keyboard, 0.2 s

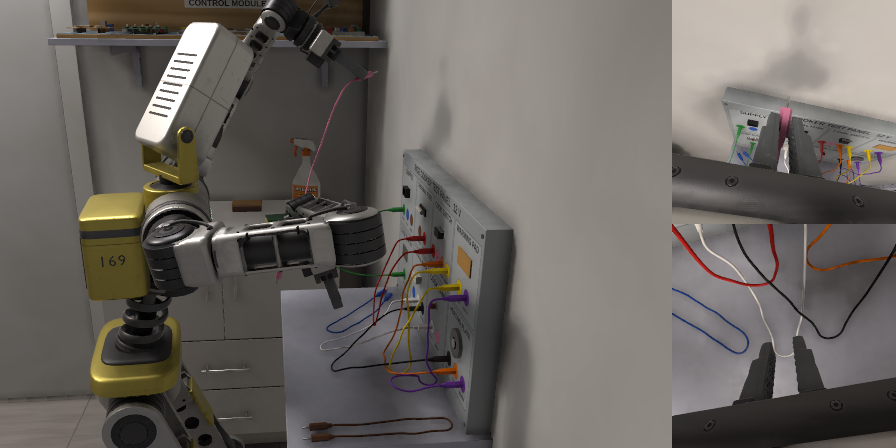R 7 562 1144, 32 95 4, 11 0 -99, 20. L 53 108 1310, 82 57 8, 10 0 -99, 11. Base. Camera 685, 0 32 95, 100 -1 0

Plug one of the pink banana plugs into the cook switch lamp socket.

L> x11
